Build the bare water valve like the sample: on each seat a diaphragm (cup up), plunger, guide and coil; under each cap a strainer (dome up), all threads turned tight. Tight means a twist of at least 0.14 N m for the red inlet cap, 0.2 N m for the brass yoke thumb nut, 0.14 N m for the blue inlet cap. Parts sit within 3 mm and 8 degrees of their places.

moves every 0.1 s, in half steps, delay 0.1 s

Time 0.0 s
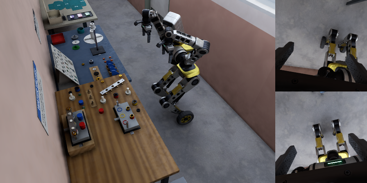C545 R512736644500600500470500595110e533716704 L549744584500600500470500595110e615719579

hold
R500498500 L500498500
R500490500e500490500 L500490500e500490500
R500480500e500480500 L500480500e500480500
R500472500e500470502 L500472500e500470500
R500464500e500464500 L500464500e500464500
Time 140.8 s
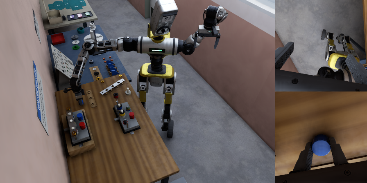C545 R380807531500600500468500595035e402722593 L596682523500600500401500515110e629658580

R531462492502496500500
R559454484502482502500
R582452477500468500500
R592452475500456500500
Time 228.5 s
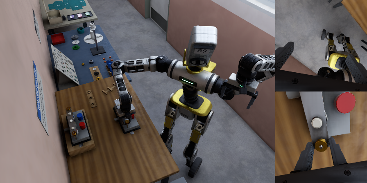C545 R473786465500600500580500559033e460727536 L603682409500600500420500561110e659657443

R500498500500392500500e498488500
R500500500500390500500
R500500500500390500500
R500500500500392500500
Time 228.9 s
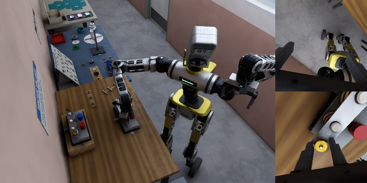C545 R473786465500600500499500600033e460726536 L603682409500600500420500561110e659658443

R500500500500392500500
R500500500500390500500
R500500500500390500500
R500500500500392500500
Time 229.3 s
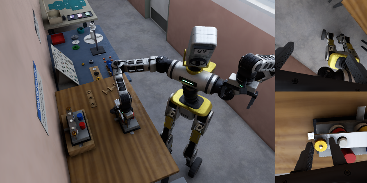C545 R473786465500600500433500574033e460726536 L603682409500600500420500561110e659658443

R500500500500392500500
R500500500500408500500e500494498
R500500500500450500500
R500500500
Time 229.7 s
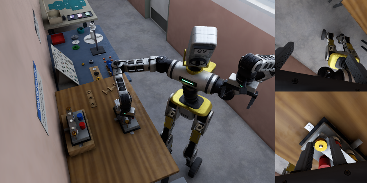C545 R473786465500600500400500510033e460725536 L603682409500600500420500561110e660657443

hold
R500500500500500500484
hold
hold
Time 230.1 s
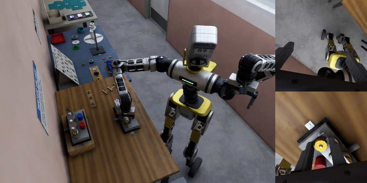C545 R473786465500600500400500509024e460725536 L603682409500600500420500561110e660657443

hold
R500500500500518502492
R500500500500560502500
R500500500500596500500
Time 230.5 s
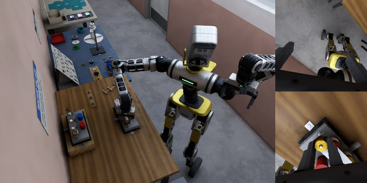C545 R473786465500600500404500530024e460725536 L603682409500600500420500561110e660657443

R498500500500608500500
R498500500500608500500e498496500
R498500500500610500500
R498500500500610500500
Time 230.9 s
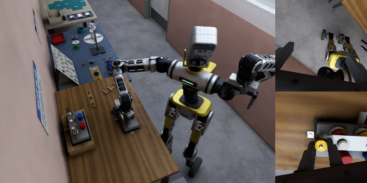C545 R473786465500600500467500594024e460726536 L603682409500600500420500561110e659658443

R498500500500610500500
R498500500500610500500
R498500502500610500500
R498500502500610500500
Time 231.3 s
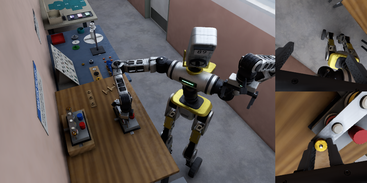C545 R473786465500600500539500592024e460727536 L603682409500600500420500561110e659658443

R498500502500608500500
R498500502500608500500e500494502
R498500502500610500500
R498500502500610500500
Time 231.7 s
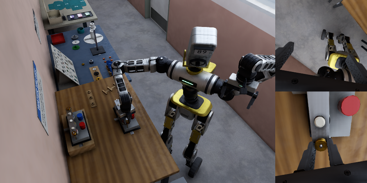C545 R473786465500600500597500523024e460727536 L603682409500600500420500561110e659658443

R500500502500610500500
R500500502500610500500
R500500502500610500500
R500500502500610500500
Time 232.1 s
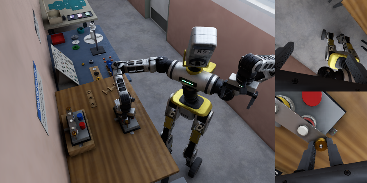C545 R473786465500600500588500452024e460728536 L603682409500600500420500561110e659658443

R500500502500608500500
R500500502500608500500
R500500502500610500500e500496500
R500500502500610500500
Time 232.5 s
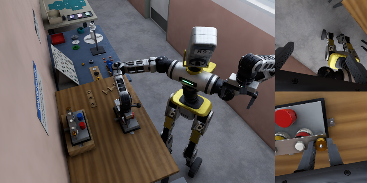C545 R473787465500600500523500403024e460729536 L603682409500600500420500561110e659658443

R500500502500610500500
R500500502500610500500
R500500500500608500500
R500500500500592500500
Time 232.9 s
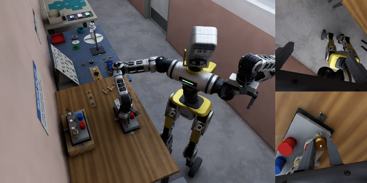C545 R473787465500600500443500418024e460730536 L603682409500600500420500561110e659658443

R500500500500550500500
hold
hold
R500500500500500500510
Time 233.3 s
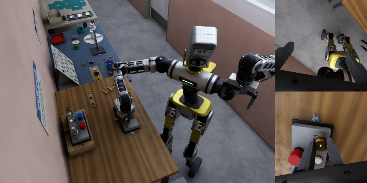C545 R473787465500600501427500432024e460730536 L603682409500600500420500561110e659658443

R500500500500500500509
R500500500500496500500
R500500500500462500500
R500500500500420500500
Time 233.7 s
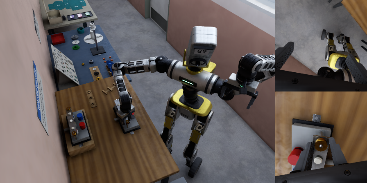C545 R473787465500600500435500424033e460730536 L603682409500600500420500561110e659658443

R500500500500400500500e498488500
R500500500500394500500
R500498500500394500500
R500500500500394500500
